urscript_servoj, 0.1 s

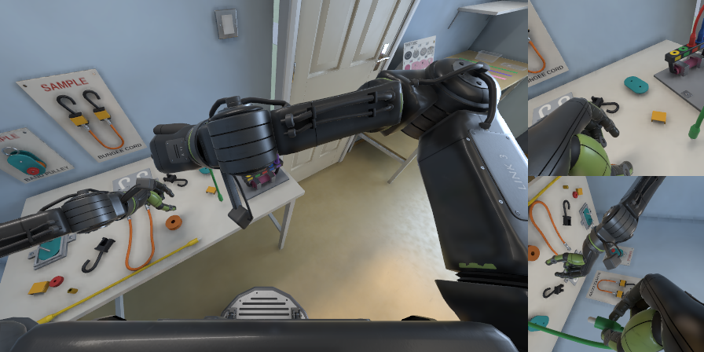R joints 104 10 -84 122 50 -60 6, 371 159 1136, 77 18 -61, -23 97 -1, 4, tips 17 33 124, 16 58 126, 7 45 63, -10 43 56, -22 42 51. L joints 56 88 -80 136 31 -50 102, 396 295 913, 16 -36 -92, -92 -40 -1, 22, tips 15 -21 124, 15 -73 125, 6 -44 74, -10 -41 66, -21 -39 60. Torso joints 427. Base. Head 0 50. Camera 99 3 1392, 64 0 -77, 0 -100 0
servoj([1.8144, 0.1773, -1.4673, 2.1275, 0.8750, -1.0545, 0.1109]) # right
rq_move(246) # right
set_thumb([0.017, 0.033, 0.124]) # right
set_index([0.016, 0.058, 0.126]) # right
set_middle([0.007, 0.045, 0.063]) # right
set_ring([-0.010, 0.043, 0.056]) # right
set_little([-0.022, 0.042, 0.051]) # right
servoj([0.9764, 1.5398, -1.3914, 2.3708, 0.5413, -0.8651, 1.7730]) # left
rq_move(197) # left
set_thumb([0.015, -0.021, 0.124]) # left
set_index([0.015, -0.073, 0.125]) # left
set_middle([0.006, -0.044, 0.074]) # left
set_ring([-0.010, -0.041, 0.066]) # left
set_little([-0.021, -0.039, 0.060]) # left
set_torso([0.427])
set_base([0.000, 0.000, 0.0000])
set_head([-0.0003, 0.8736])

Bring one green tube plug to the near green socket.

servoj([1.8052, 0.1759, -1.4923, 2.1382, 0.8412, -1.0479, 0.1336]) # right
rq_move(255) # right
set_thumb([0.017, 0.046, 0.120]) # right
set_index([0.018, 0.045, 0.122]) # right
set_middle([0.006, 0.044, 0.063]) # right
servoj([0.9314, 1.4670, -1.4279, 2.3542, 0.4130, -0.9084, 1.8733]) # left
set_thumb([0.014, -0.021, 0.124]) # left
set_index([0.015, -0.072, 0.125]) # left
set_little([-0.021, -0.039, 0.059]) # left
